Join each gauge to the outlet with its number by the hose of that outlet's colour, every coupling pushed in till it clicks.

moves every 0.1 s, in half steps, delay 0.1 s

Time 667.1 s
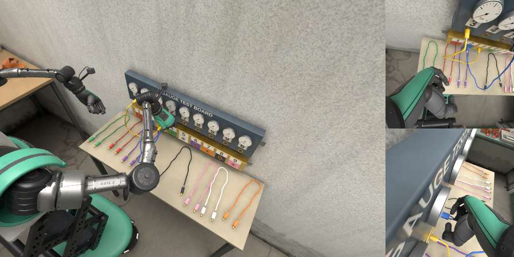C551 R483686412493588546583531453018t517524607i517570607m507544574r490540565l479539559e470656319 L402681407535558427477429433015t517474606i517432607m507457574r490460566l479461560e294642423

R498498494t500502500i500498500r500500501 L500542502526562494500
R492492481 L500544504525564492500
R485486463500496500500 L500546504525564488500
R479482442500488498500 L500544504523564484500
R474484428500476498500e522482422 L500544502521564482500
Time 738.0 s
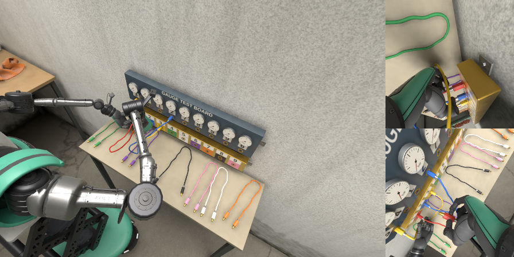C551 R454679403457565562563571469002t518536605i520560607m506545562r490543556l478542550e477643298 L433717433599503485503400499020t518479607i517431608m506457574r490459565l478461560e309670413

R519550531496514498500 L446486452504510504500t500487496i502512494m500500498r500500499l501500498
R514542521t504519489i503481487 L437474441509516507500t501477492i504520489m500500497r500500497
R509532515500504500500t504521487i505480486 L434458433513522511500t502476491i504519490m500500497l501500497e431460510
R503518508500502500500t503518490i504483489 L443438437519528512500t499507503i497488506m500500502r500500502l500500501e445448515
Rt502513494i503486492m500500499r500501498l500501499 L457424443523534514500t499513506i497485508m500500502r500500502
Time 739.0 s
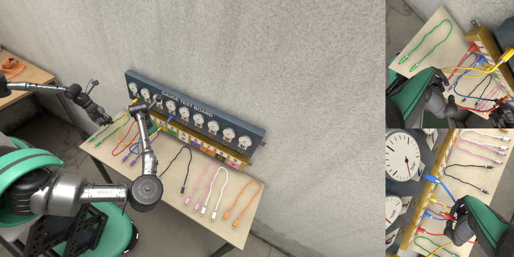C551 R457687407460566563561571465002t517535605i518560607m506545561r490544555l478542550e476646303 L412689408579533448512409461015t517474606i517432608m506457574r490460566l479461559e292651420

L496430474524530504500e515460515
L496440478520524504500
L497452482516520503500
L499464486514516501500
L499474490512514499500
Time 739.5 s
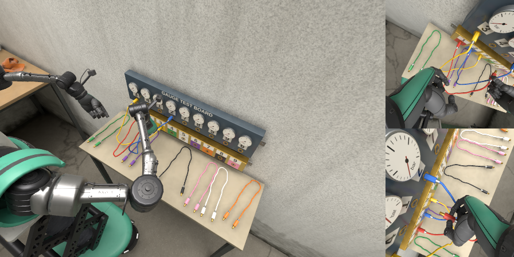C551 R457687407460566564561571465002t517535605i518560607m506545561r490544555l477542550e476647303 L411675402565545439504418442015t517474606i517432608m506457574r490460566l479461559e295643423

L500486494
hold
hold
hold
hold
R509496517500498500500
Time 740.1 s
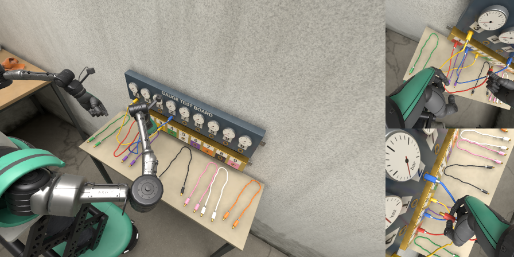C551 R457687407460566563561571465002t517535605i518560607m506545561r490544555l477542550e476647303 L411674402564546439502419441015t517474606i517432608m506457574r490460566l479461559e296643423

R519494537500494500500
R526494544498494500500
R524496542498494500500
R523494538498494500500t502513493i502487493m500500501r500500501
R519494533500494500500t503516491i503485491
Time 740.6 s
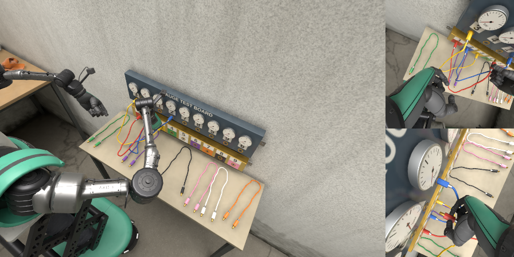C551 R462686416457567561563571467002t517535605i518560607m506545561r490544555l477542550e474647312 L411674402564546439502419441015t517474606i517432608m506457574r490460566l479461559e296643423

R516496525500496500500t502512494i502488494l501500500
R512498521t502511495i502489495
R507498515
R503498510
R504500506 L498498500
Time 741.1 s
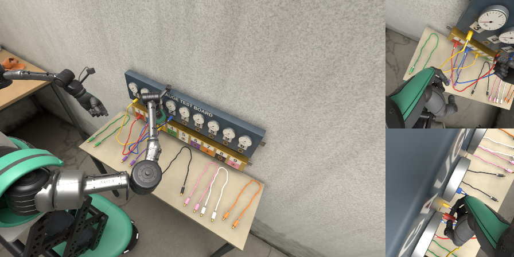C551 R466685422455567560563571468002t517536605i518560608m506545562r490544556l478542551e473647317 L411674402564546439502419441015t517474606i517432608m506457574r490460566l479461559e296643423

R504500506
hold
R502498504
hold
hold
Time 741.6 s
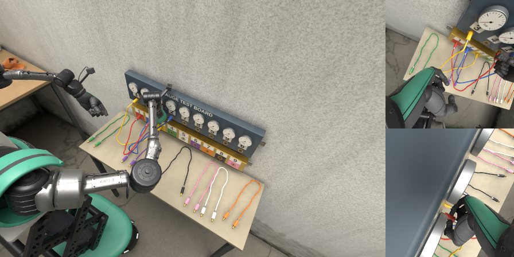C551 R467685422455567560563571468002t517536605i518560608m506545562r490544556l478542551e473647318 L410674402564546439502419441015t517474606i517432608m506457574r490460566l479461559e296643423

Rt503513493i503486492
Rt503516491i504484490
Rt503518490i503482489
Rt503520488i504480487 L500500500
R500500502i505479486
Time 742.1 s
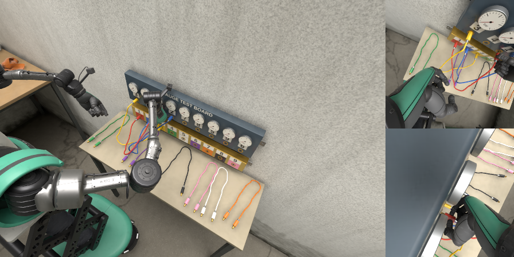C551 R467685423455567560563571468001t517536605i518560608m506545562r490544556l478542551e473647318 L410674402564546439502419441015t517474606i517432608m506457574r490460566l479461559e296643423

R502498506t505526481i506473479
R503498510t506529477i507471475
R505496514
R505496518t507529478
R508494519t507528479e497490514
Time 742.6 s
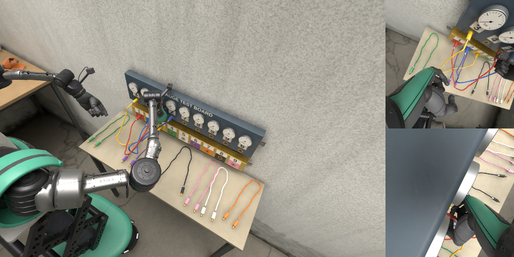C551 R467685424455567560563571468000t516539604i518562607m506545562r490544556l478542551e472647320 L410673401564546439502419441015t517474606i517432608m506457574r490460566l479461559e296643423

R508494519
R508492521
R510492525
R510492529
R510492529
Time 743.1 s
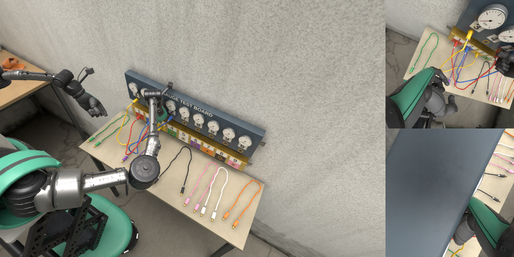C551 R467685425455567559563571467000t513541603i518564607m506545562r490544556l478542551e471646322 L410673401564546439502419441015t517474606i517432608m506457574r490460566l479461559e296643423

R510492527
R510492525
hold
hold
R510494523
R512498523
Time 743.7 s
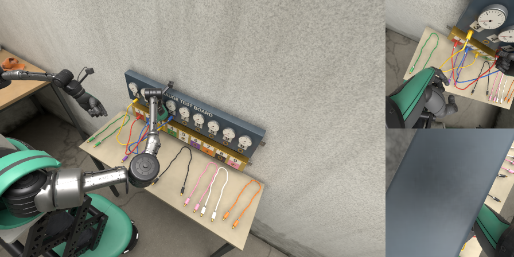C551 R468685426456567559562571467000t512542603i518565607m506545562r490544556l478542551e471646323 L410673401564546439502419441015t517474606i517432608m506457574r490460566l479461559e296643423

R512500523
R514502523
hold
hold
hold
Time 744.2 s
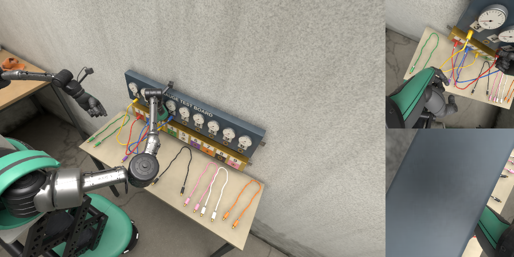C551 R468685426456567560563571467000t512542603i518565607m506545562r490544556l478542551e471646323 L410673401564546439502419441015t517474606i517432608m506457574r490460566l479461559e296643423

R509502511504502498500t506513492i504481491
R506504502504506498500t500501500i500499500
R502504494504508498500t500499500i500501500
R497504486504508498500i500502500
R495506484t501500499i500502499
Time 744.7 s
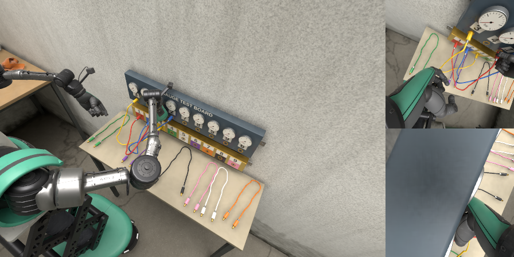C551 R468685425461566565562570466003t512538604i518566607m506545562r490544556l478542551e473647319 L410674402564546439502419441015t517474606i517432608m506457574r490460566l479461559e296643423

R495504486t500499500i500502500
R497502488t501491502i500504500m500499504r500498503l500499503
R497502488t503487504i499502501m500498507r500499503
R495500486t505488503i499500501m500498507r500498506l501498506
R491500485t504496500i500499500m500500506r500500504l501499503
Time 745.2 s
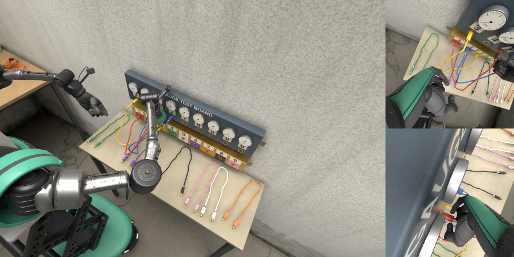C551 R467686422461566565562570466016t515525607i517569608m506543569r490542560l478540554e473647316 L411674402564546439502419441015t517474606i517432608m506457574r490460566l479461559e296643423

R488498481i500499500m500500505r500500503
R491498483r500500502l500500502
R495498488t500501500m500500502r500500502
hold
Rr500499501l500500502
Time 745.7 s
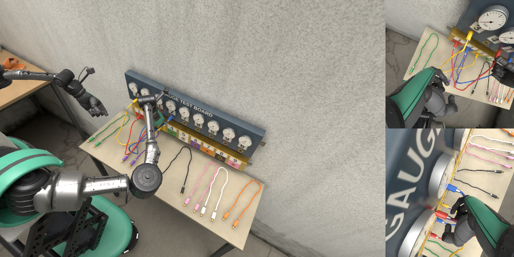C551 R465686419461566565562570466015t517526606i517568608m506543574r490542564l478540558e474647313 L410674402564546439502419441015t517474606i517432608m506457574r490460566l479461559e296643423

Rr500499501
Rt500502500i500497500r500499502l501499501
Rt501505500i501495500
Ri501495500
Ri500495500
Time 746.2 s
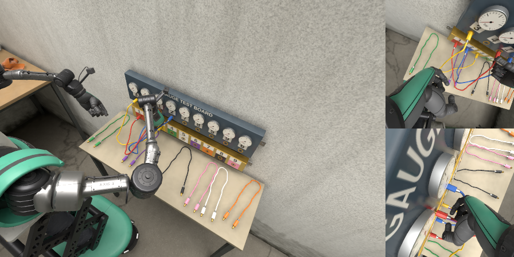C551 R465686419461566564562570466008t518530606i518563608m506543574r490540566l479539560e474647313 L410674402564546439502419441015t517474606i517432608m506457574r490460566l479461559e296643423

Ri500495500
Rt500501500i501495500
Rt500502500i501495500
Rt500503500i501495500
Rt500504500i500500499
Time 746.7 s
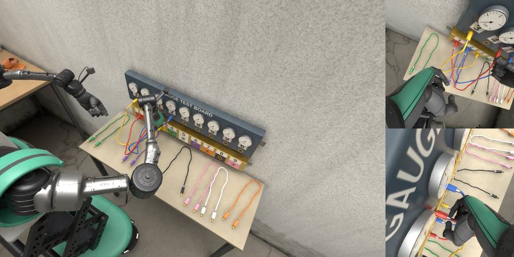C551 R465686419461566564562570466002t518533606i519557608m506543574r490540566l479539559e474647313 L410674402564546439502419441015t517474606i517432608m506457574r490460566l479461559e296643423

Rt500504500
Rt500503500
Rt500503500
Rt500503500
Rt500499499
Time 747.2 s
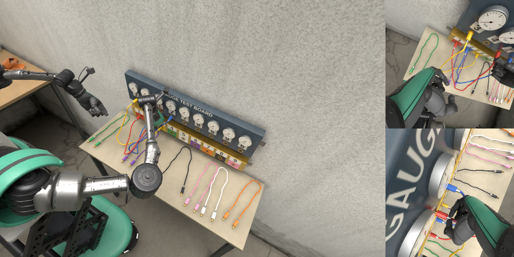C551 R465686419461566565562570466000t518538607i519559608m506543574r490540566l479539559e474647313 L410674402564546439502419441015t517474606i517432608m506457574r490460566l479461559e296643423

Rt501511492i502488493m500500498r500500498l500501499
Rt503523483i505477484m500500497r500500497l500500497
Rt505530475i507473476m500500497r500500497l501500497
Ri507473477m500500497r500500497l501500497
Rt505528477i507473478m500500497r500500497
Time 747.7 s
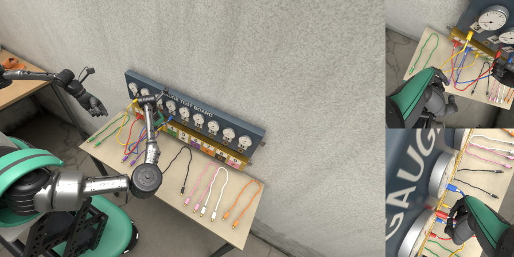C551 R465686419461566564562570466000t518540605i519557607m506543571r490540563l479539556e474647313 L410674402564546439502419441015t517474606i517432608m506457574r490460566l479461559e296643423

Rm500500497r500500497l500500498
Rt506529474i508471475m500500497r500500497l500500498
Rm500500497l500501498
Rm500500497r500501497l500501498
R502498504
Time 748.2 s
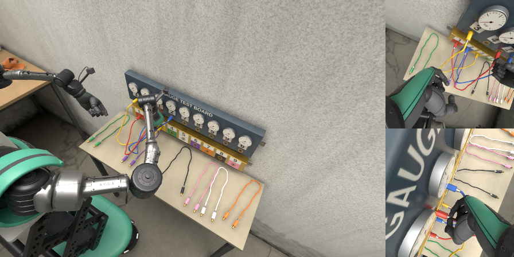C551 R465686419461566564562570466000t518541605i519557607m506543565r490541558l479540553e474647313 L410674402564546439502419441015t517474606i517432608m506457574r490460566l479461559e296643423

R503498508m500501498l500501498
R505496512m500501498r499501499
R507496513
R509496517
R510494519m500501500r500501499l500501500
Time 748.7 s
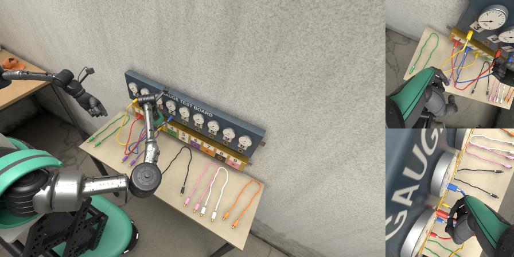C551 R464686420461566564562570465000t517542605i518558607m506544563r490542557l478541551e473648315 L410673401564546439502419441015t517474606i517432608m506457574r490460566l479461559e296643423

R512494521
R512494523
R512494523
R512494521502500500500
hold
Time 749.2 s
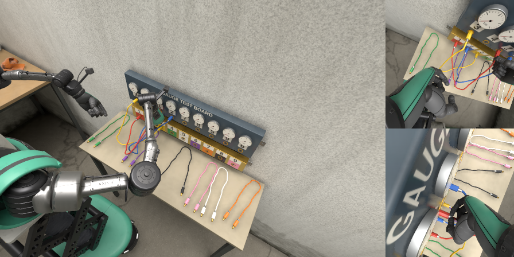C551 R465685421461566564562570465000t515543604i518560607m506545563r490543556l478542551e473648316 L410673401564546439502419441015t517474606i517432608m506457574r490460566l479461559e296643423

hold
R512496523
R512494527
R512494527
Rt508526477
R512496523
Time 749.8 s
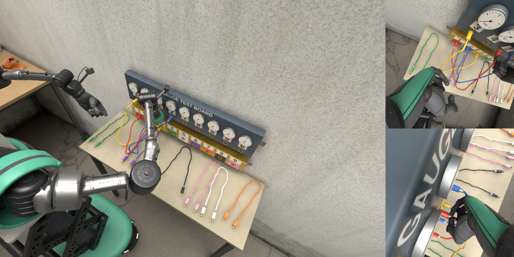C551 R465685422461566564561570464000t515544604i518560606m506545563r490543556l478542551e473647317 L410673401564546439502419441015t517474606i517432608m506457574r490460566l479461559e296643423

hold
R512496523
hold
Rt508525477i508469477 L505504508500502502500
R509498517t506517487i506474484m500499502r500499502l500499501 L503506510502510502500
R509500511t503499498i501492496m500498507r500499503l501499503 L499510512506520503500
R506500505t502484503i499506501m500500508r500498508l501497506 L493516515510530503500
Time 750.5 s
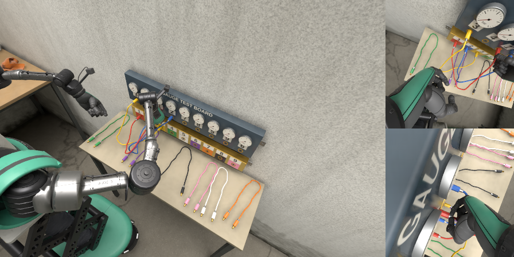C551 R465685421461566565561571465000t516541604i518559606m506544568r490541559l478541553e473648317 L409674402558549435497421438015t517474606i517432608m506457574r490460566l479461559e296643423

R502500502t502482504i499509501m500500506r500499505l501498507 L487522515514540503500
R500500502t501484504i499511502m500501503 L477528516518550503500
Rt500494500m500500502r500500502l500500502 L473534516522556500500
Rt500500499i500501500m500499503r500500502l500500501 L469536515524560498500
R498498494i500498500m500499502r500500502 L467538515524562496500
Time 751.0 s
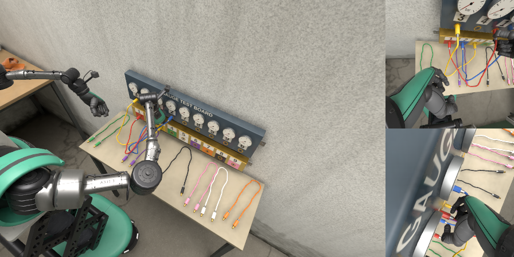C551 R466685422461566565562571466017t517525607i517570608m506544573r490540564l479539559e473648316 L403682405528560425470431434015t517474606i517432608m506457574r490460566l479461559e296644423

R494492478500496498500r500500502e506490481 L465540517524562494500e492504497
R491488461498490498500e511486465 L467540517521562490500
R485484441498480496500 L467540517521562486500
R476486430497468492500 L465542517519564484500
R470488426499456488500 L465540517517564483500
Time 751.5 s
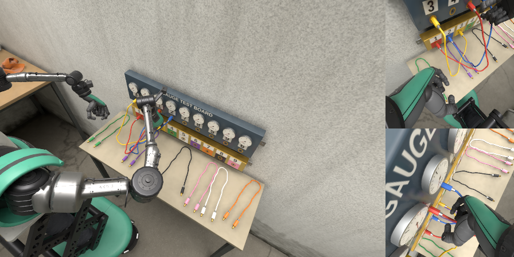C551 R462683411455568558569568474015t518526607i517568608m506543574r490540566l479539559e476645306 L393693410494572431430448451015t517474606i517432608m506457574r490460566l479461559e293647422

R464492431499444484500 L465540517514562481500
R461500445499436482500 L467540517512562479500
R461506459501432482500 L467542517510564479500
R462510473505430482500 L467544517508564477500
R464514479507430483500 L467544517506562477500
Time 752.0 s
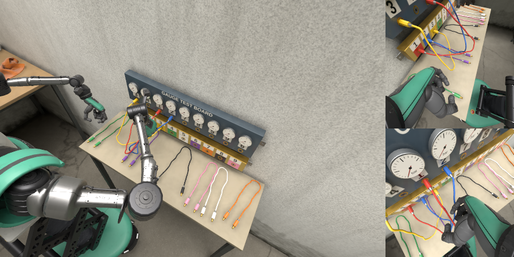C551 R452683397442576530582555517015t518526607i517568608m506543574r490540566l479539559e477643295 L384704415475582448406467494015t517474606i517432608m506457574r490460566l479461559e292653420

R463516485509430483500 L467546515502562476500
R463516487511430485500e501496490 L467546515498562476500e514520497
R463518491513430485500 L467548513496562478500e522520498
R463518495515430487500 L471548512494558480500e530522498
R463518495517428491500 L475550510493552483500e534524495
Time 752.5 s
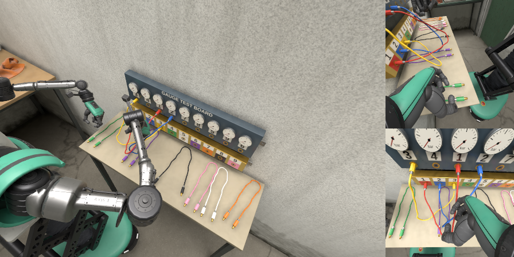C551 R441689393445584499558539572015t518526607i517568608m506543574r490540566l479539559e477643293 L375717420468587462413489548015t517474606i517432608m506457574r490460566l479461559e296658419

R463518495519428492500 L479548508493544485500
R463520495520430494500 L482546505493536489500
R461520495520430496500 L486544505495530490500
R461518495520430500500 L492538503496522494500
R463518495522430502500 L496532502498514496500
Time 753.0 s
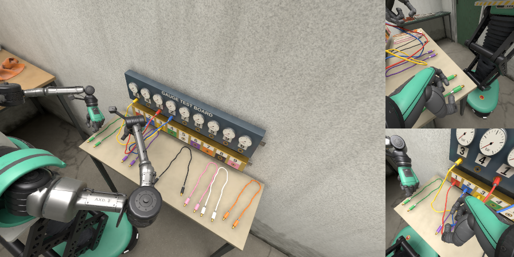C551 R433694391454587483509524597015t518526607i517568608m506543574r490540566l479539559e476646294 L372728422467588466428499569015t517474606i517432608m506457574r490460566l479461559e304664417

R465518495520432504500 L498520500
R465518495519434506500 L498508500500502500500
R468516497517440509500
R472514496515446509500 L500498500
R478510498511454507500
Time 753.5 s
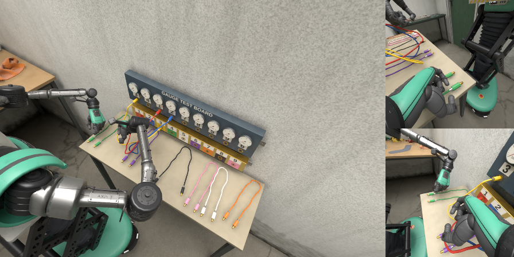C551 R425698390462588474456507589015t518526607i517568608m506543574r490540566l479539559e474653300 L372730422466588466430500571015t517474606i517432608m506457574r490460566l479461559e306665417

R482508497509462507500
R488506499507470507500
R492504499504478506500
R496502498502488502500
hold
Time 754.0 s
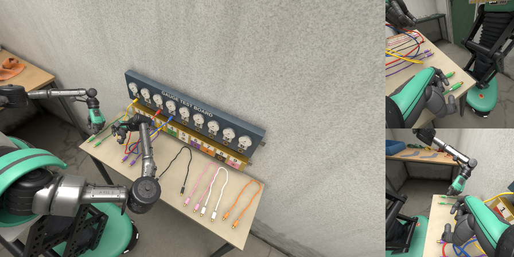C551 R422700390464588469435500576015t518526607i517568608m506543574r490540566l479539559e472657306 L372730422466588467430500571015t517474606i517432608m506457574r490460566l479461559e306665417

hold
R500498500
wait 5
L501510486500496500500
L500522474502492500500
L499530466502490500500
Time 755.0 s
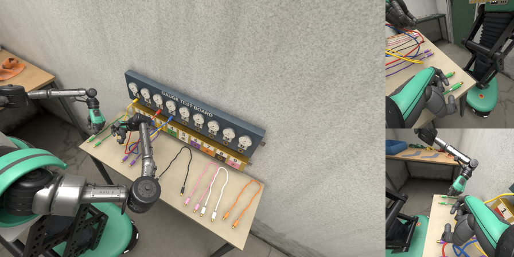C551 R422700390465588469435500576015t518526607i517568608m506543574r490540566l479539559e472657306 L372732420467588466429500570015t517474606i517432608m506457574r490460566l479461559e304666416

L499532468502490498500
L500532476500492498500
L499530486
L500524494500498500500
L500518498
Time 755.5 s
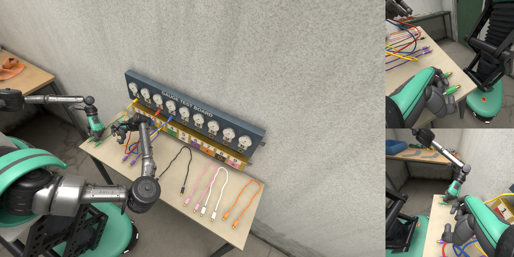C551 R422700390465588469435500576015t518526607i517568608m506543574r490540566l479539559e472657306 L372739414469588464424500566015t517474606i517432608m506457574r490460566l479461559e301669414

hold
L498506500
hold
Lm500499501
Lt500497500i500502500
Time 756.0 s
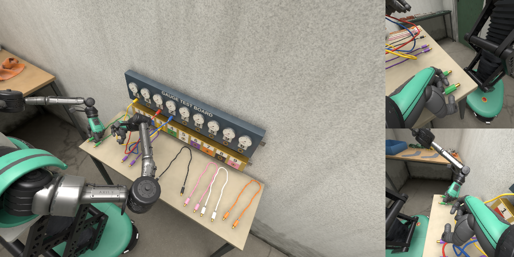C551 R422700389465588469435500576015t518526607i517568608m506543574r490540566l479539559e472657306 L372741414470589465424500565015t518474606i517432607m506457573r490460566l479461559e302670413

L498504500t500492500i501508500m500500501
L498502500t500492499i501504499
Lt501487494i502512494m500500498r500500498l500500498
Lt502480489i504518489m500500497r500500497l501500497
Lt502481489i504517490m500500497r500500497
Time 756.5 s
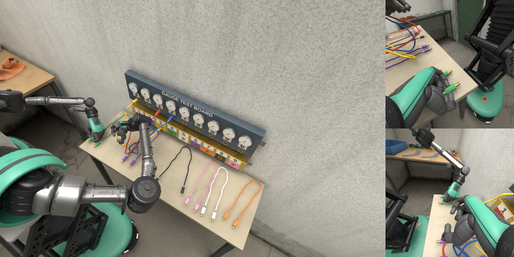C551 R422700390465588469435500576015t518526607i517568608m506543574r490540566l479539559e472657306 L372741414470588465424500565003t518466605i518440605m506456572r490460565l479461558e302670413

Lt501485493i503514494m500500497r500500497l501499497
R500498500 Lt501487494i503513494m500500497r500500497
Lt501488494i503514493m500500497r500500497l500500498
Lm500500497r500500497l500500498
L500498500t501490495i496511494m500500497l500500498
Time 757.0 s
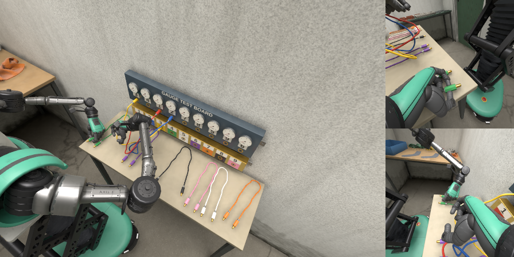C551 R422699390465588469435500576015t518526607i517568608m506543574r490540566l479539559e472657306 L372741414470588465424500565001t517464605i526440607m506456567r490460560l479460554e302670413

L500494500t502491496i494509496m500500497r500499497l500499498
L500486500m500500497l500499498e497490506
L500476498i501511495m500499498e491484509
R498502500500498500500 L500464498t502490495r499499499l500499499
R492512503500494500500e499498512 L498450494
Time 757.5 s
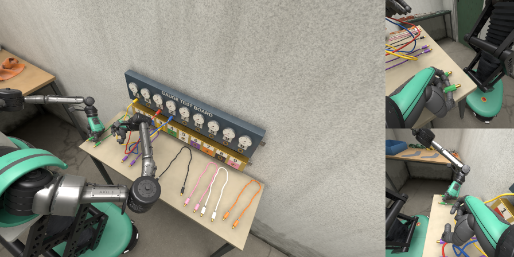C551 R422699390465588469435500576015t518526607i517568608m506543574r490540566l479539559e472657306 L372737414469588465424500565002t517464605i520440608m506455563r490459557l478459551e300667415

R483526507500488500500e492508525 L495436490
R469538517500484500500 L493422485i500511494r500498499
R456546524500480500500 L491414483
R439550533500480500500 L491416483t503489495i501512493
R423550540502480500500 L490424481t503486493i502515492
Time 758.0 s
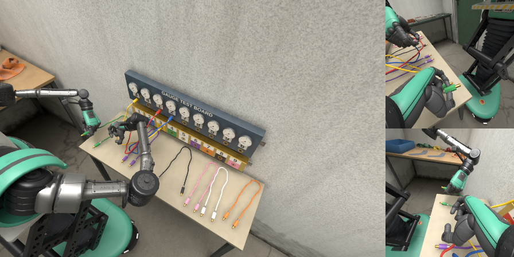C551 R415708394469588465426501567015t518526607i517568608m506543574r490540566l479539559e467662318 L370719410469589465424500565002t517464605i519440608m506455562r490457556l478458551e291660417

R417548543502480500500 L491434483t503484491i503517490
R419546543502482500500 L491444487t503482489i500518488
R427544538500488500500e449518564 L495458488t504480488i499519487
R436542531500490500500 L497468490t505483491i502517490
R452540526502492500500 L498480494t504488494i501513493m500499498r500499499l500499499
